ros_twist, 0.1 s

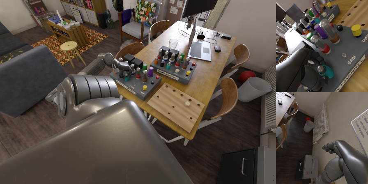R 553 -227 1336, 0 0 -100, 100 0 0, 96, tips 15 -12 123, 21 106 124, 4 106 125, -13 107 122, -28 104 102. L 261 598 848, 2 -1 -100, -100 0 -2, 28, tips 14 -26 124, 24 -70 125, 6 -68 124, -10 -43 56, -22 -42 51. Base. Head 58 54. Camera 31 63 1452, 31 49 -82, 85 -53 0

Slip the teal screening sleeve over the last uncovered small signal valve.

right_twist: {linear: {x: 0.000, y: 0.000, z: 0.000}, angular: {x: 0.00, y: 0.00, z: 0.00}}
right_gripper: {position: 0.096}
right_thumb: {thumb_x: 0.000, thumb_y: 0.000, thumb_z: 0.000}
right_index: {index_x: 0.000, index_y: 0.000, index_z: 0.000}
right_middle: {middle_x: 0.000, middle_y: 0.000, middle_z: 0.000}
right_ring: {ring_x: 0.000, ring_y: 0.000, ring_z: 0.000}
right_little: {little_x: 0.000, little_y: 0.000, little_z: 0.000}
left_twist: {linear: {x: 0.001, y: -0.001, z: 0.087}, angular: {x: 0.00, y: 0.00, z: 0.00}}
left_gripper: {position: 0.041}
left_thumb: {thumb_x: 0.000, thumb_y: 0.026, thumb_z: 0.000}
left_index: {index_x: 0.001, index_y: -0.018, index_z: 0.000}
left_middle: {middle_x: 0.001, middle_y: -0.023, middle_z: 0.000}
left_ring: {ring_x: 0.001, ring_y: 0.006, ring_z: 0.017}
left_little: {little_x: -0.002, little_y: 0.005, little_z: 0.015}
cmd_vel: {linear: {x: 0.000, y: 0.000}, angular: {z: 0.00}}
head: {pan: 0.00, tilt: 0.00}
